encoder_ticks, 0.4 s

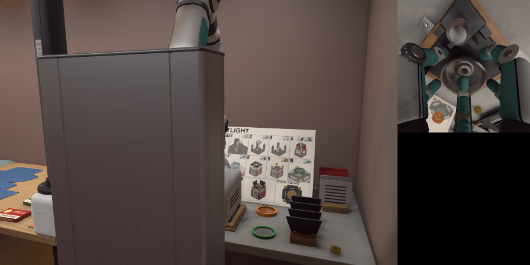R joints -7 25 131 1 21 -76, 454 48 865, 4 1 -100, 15 99 2, 55, tips 0 -51 146, 48 -16 147, 30 41 147, -3 4 144, -49 -15 147. Torso joints 703. Base. Camera -491 -257 1262, 92 35 -17, 36 -93 -1
1973,2338,3538,2061,2286,1188,55,0,-51,146,48,-16,147,30,41,147,-3,4,144,-49,-15,147,703,0,0,2048

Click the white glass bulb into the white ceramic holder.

1972,2261,3546,2058,2354,1191,56,0,-51,146,48,-16,147,30,41,147,-4,4,145,-49,-15,147,703,0,0,2048
